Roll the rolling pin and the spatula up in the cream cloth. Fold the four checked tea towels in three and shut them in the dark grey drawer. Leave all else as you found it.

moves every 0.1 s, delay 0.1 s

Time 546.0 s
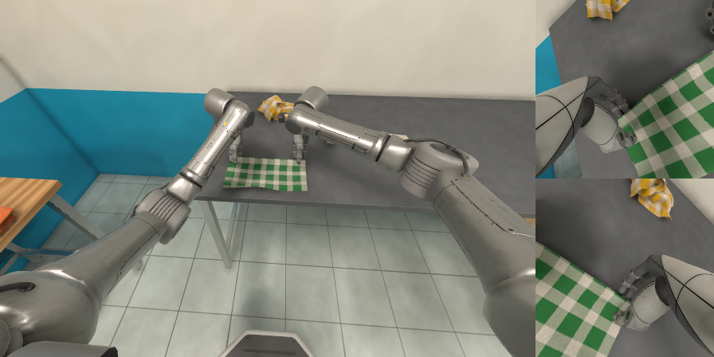C549 R528635400498593463505537593034t515526634i525576635m507576635r489576632e585577326 L471635400499593463495463407033t515474634i525425635m506425635r489424631e438608318 E503548

R501491503t499495500i500505500m500505500r500505500 L501492502t499505500i500496500m500495500r500495500
R500489501501500500500t500498500i500502500m500502500r500502500 L500490501501500500500t500502500i500498500m500498500r500498500
R500486498503500500500t499495500i500505500m500505500r500505500 L499486499503500500500t499505500i500495500m500495500r500495500
R500483496505500500500t500498500i500502500m500502500r500502500 L500482496505500500500t500502500i500498500m500498500r500498500
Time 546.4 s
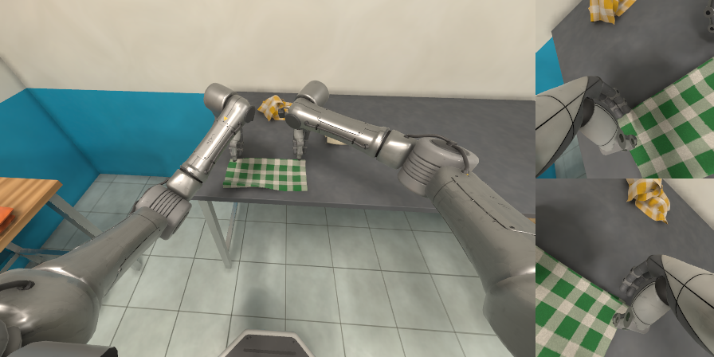C549 R528631402498593463505537593042t514522634i525580635m507580635r488581632e584575326 L471632401499593463495463407042t514478634i525420635m506420635r489419631e438605320 E503548

R500480494506500500500t499495500i500505500m500504500r500504500 L500479494506500500500t499505500i500496500m500496500r500496500
R500480494506500500500t500498500i500502500m500501500r500501500 L499479495507500500500t500502500i500498500m500499500r500499500
R500482495506500500500t499495500i500504500m500504500r500504500 L499482495506500499500t499505500i500495500m500496500r500496500
R499487496505500500500t499494500i500506500m500506500r500506500 L500487496505500499500t499506500i500494500m500494500r500494500
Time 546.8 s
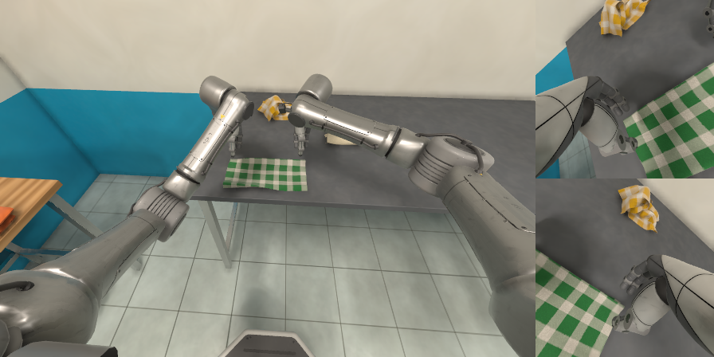C549 R528624401498596471505529596051t513518634i525585635m507584635r488585632e589573325 L471624400499596472495472404050t513482634i525416635m506416635r489416631e437607319 E503548

R500493498i500505500 L500493498m500494500r500494500
Li500497500
hold
hold
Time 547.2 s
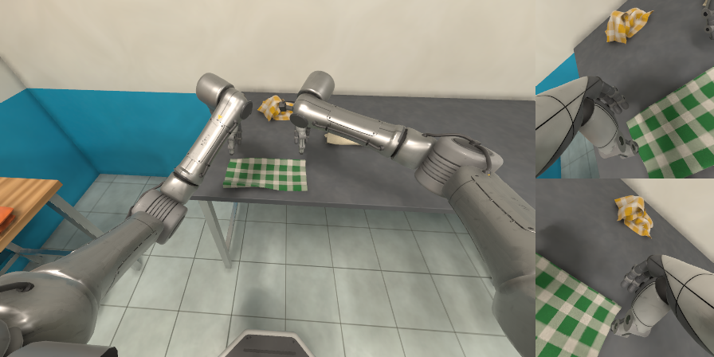C549 R528621400498597476506524597062t512512634i525590635m507590635r488590632e592573325 L471621400499597476495476403062t512488634i525410635m506410635r489410631e436608318 E503548

R498499490507497500500t500498500i500502500m500502500r500502500 L501499491506503499500t500502500i500498500m500498500r500498500e491509492
R497499481513494500500t500499500i500501500m500501500r500501500e522509488 L502499483512506498500m500499500
R497499473515493501500t499496500i500504500m500504500r500504500 L502499475515507497500t499505500i500496500m500496500r500496500
R496499469514493502500t500499500i500501500m500501500r500501500 L503499471515507497500t500502500i500499500m500498500r500499500
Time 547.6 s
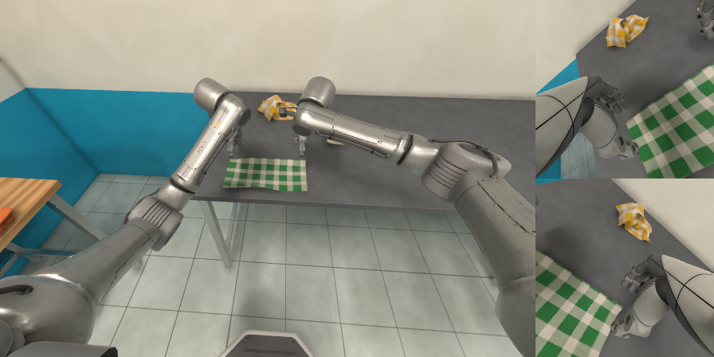C549 R528621397499599485501515599064t512511634i525591635m507591635r488591632e597575322 L471621397500599484491484402065t512489634i525409635m506409635r489408631e432612314 E503548

R495502465514493502500t499496500i500504500m500504500r500504500 L503501469514507497500t499504500i500496500m500496500r500496500
R494502464514493502500t500498500i500501500m500502500r500502500 L503501468513507496500t500502500i500498500m500498500r500498500
R494502463514493502500t499495500i500505500m500505500r500505500 L503501466513507496500t499505499i500495500m500495500r500495500
R494502463514493501500t500499500i500501500m500501500r500501500e518518479 L503501466514506497500t500502499i500498500m500498500r500498500
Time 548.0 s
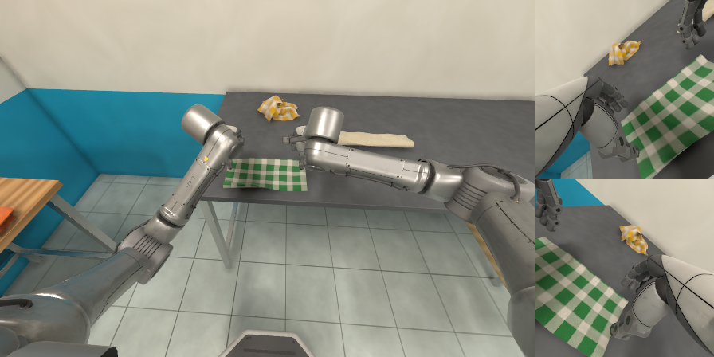C548 R525621385497600507491493599071t511507634i525594635m507595635r488595632e608583313 L473621385504600506480507402073t511493634i525405635m506405635r489404632e426625299 E503548

R495502465514493501500t499496500i500504500m500504500r500504500 L503502469514506497500t499504500i500495500m500495500r500495500
R496502469514493502500t500498500i500502500m500502500r500502500 L502502473514507497500t500501500i500499500m500499500r500499500
R496502474514493502500t499495500i500505500m500505500r500505500 L501502477514507497500t499504500i500496500m500496500r500496500
R497502480513494501500t499493500i500507500m500507500r500507500 L501501482513506497500t499506500i500494500m500494500r500494500
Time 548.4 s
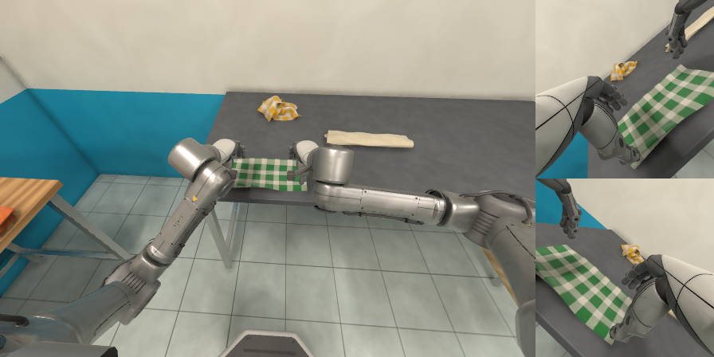C548 R523621371493596528482471594079t511504634i525598635m507599635r488599632e615591304 L475622373510596527472529408081t511497634i525400635m507400635r489400632e420634282 E503548

R499501489508496501500t499491500i500509500m500509500r500509500 L501501490508504498500t499509500i500491500m500491500r500491500
hold
hold
hold
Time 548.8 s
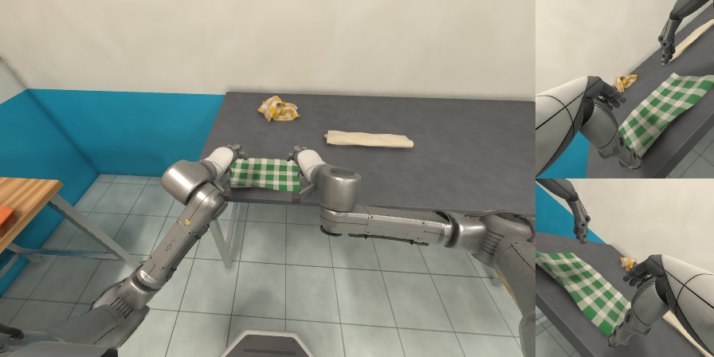C548 R522621367489591539476459588098t509494634i525608635m507608635r488608632e618596298 L475622369514591538467541415098t509506634i525391635m507392635r488391632e417638273 E503548

R501510497504500501500t500499500i500501500m500501500r501501500e501508492 L496510498503500498500t500501500i500499500m500498500r500498500
R503521495507500501500t500498500i500502500m500502500r501502500 L493521496506500497500
R505531494508500502500 L490531495508500497500t500502500i500498500m500498500r500498500
R506535494509500503500m500502500r500502500 L490536495508500497500i500499500
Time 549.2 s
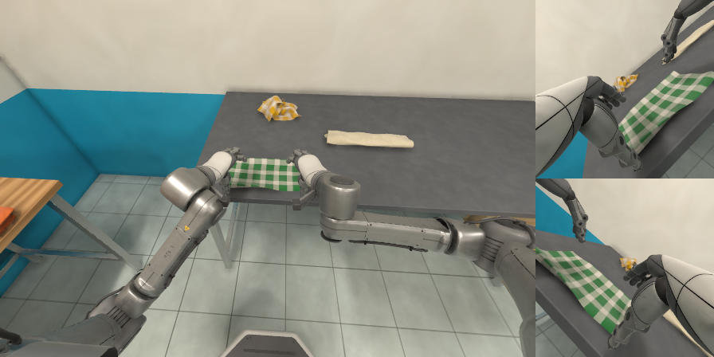C548 R523626366489589544477455586101t509493634i525610635m507609635r489610632e619600294 L474626369516589542468545416101t509508634i525390635m507390635r488389632e416640266 E503548

R505536494509500502500t500499500e500526472 L491535496508500497500t500502499i500498499m500498500r500498500
R504532495508500502500e498521477 L493531497507500497500i500499500
R502527497e497515484 L496526498505500498500t500501500
R500522498 L499522498t500501500
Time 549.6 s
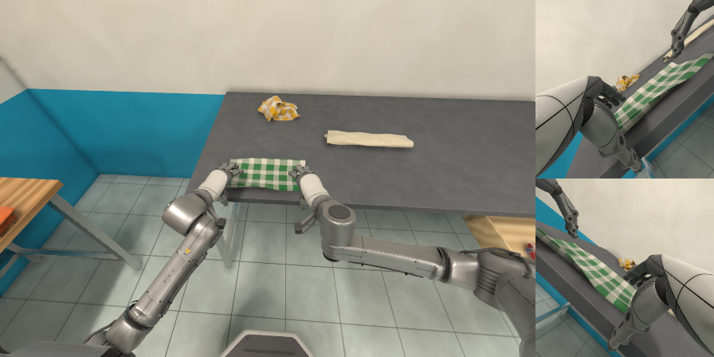C548 R525640365486583555479444580103t509491633i525610635m507611635r489612632e619611283 L470641368520583552470555422104t509509633i525388635m507388635r488387632e416643250 E503548

R500517499 L500518499
R500515500 L500515500
R500511500 L500511499
R500507499i500498500m499499500 L500507499t500498501i500502501m500502500r500502500
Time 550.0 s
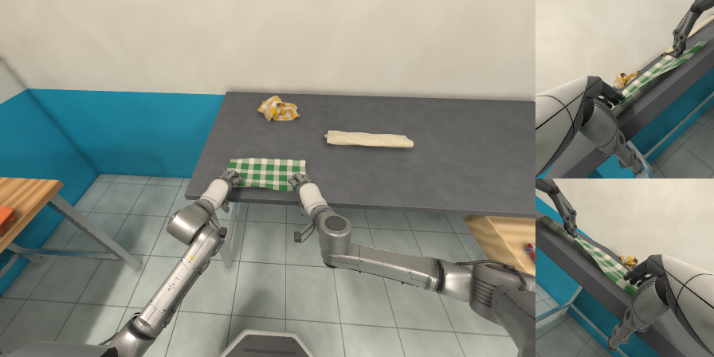C548 R525649365485582555479443579103t509491633i525610635m507611635r489612632e617615279 L470649368521582553471557423104t509510633i525388635m507388635r488387632e418644245 E503548

R500502498501500500500m499500500r500497500 L500503499
R499501498502500500500t500506501i499495501m500497500r500493500 L500502498501500500500t501496501i500503501
R499500498502500501500t500501500i500496501m500498500r500500499 L500501498502500499500t500498501m500502501r500503500
R499500498502500501500t500503500i500494501m500495500r500499500 L500501497502500499500t500495501i500504501m500503501r500505500
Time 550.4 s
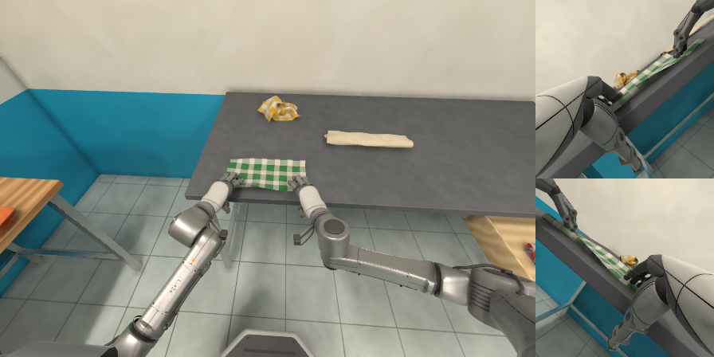C548 R525651365485581557479441578102t509493634i525611635m506612635r489608632e616617278 L470651368521581554471558424104t509508634i525387635m507387635r488389632e419644244 E503548

R499500497502500500500t501503499m500494500r500497500 L500500496t500502499i500501500r500500499
R499499496502500500500t501504500i500494500r500495500 L501500495501500500500t500500499i500504500m500505500r500502500
R499499496502500500500t501504500i500494500m500494500r500496500 L501500495502500499500t501497500i500498500r500505500
R499499496502500501500t500505501i500496501m500497501r500495500 L501500496502500499500t501495500m500505500
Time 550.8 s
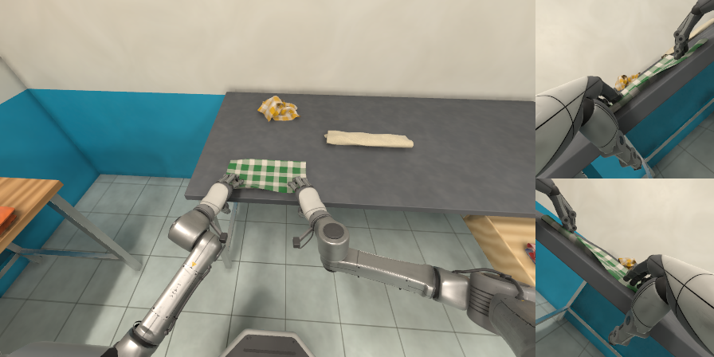C548 R525650364484579560480438576093t510498634i525607635m506607635r489605631e616618276 L471651367522579557472561426101t509507634i525390636m507390635r488391631e420645241 E503548

R499499496502500501500t500514501i500491502m500495501r500495500 L501500496502500499500t501495500m500505500r500505500
R499500496502500500500t500501499i500495500m500497500r500498500 L500499496502500499500t501496500m500505500r500505500
R499500496502500500500t500500499m500495500r500497500 L500499496502500499500t501495500m500505500r500505500
R499500497502500501500t500499500i500496500m500495500r500496500e501500500 L500499496t501495500m500505500r500505500
